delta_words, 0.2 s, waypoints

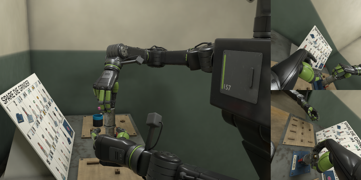R -90 258 905, 1 100 1, -33 1 -94, 32, tips 14 22 124, 24 69 125, 7 70 125, -10 41 57, -22 42 51. L -68 253 656, -15 0 99, 99 0 15, 25, tips 15 -19 124, 15 -74 125, 7 -43 74, -10 -40 66, -21 -39 59. Base. Camera 415, 0 20 98, 100 -2 0

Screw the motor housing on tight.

R down 2 cw 42 close 15t502521495i499490498m500489496r500500500l500500500 L right 0 tipaway 0 close 1t500501500i500499500m500500500r500500500l500500500 B500500500
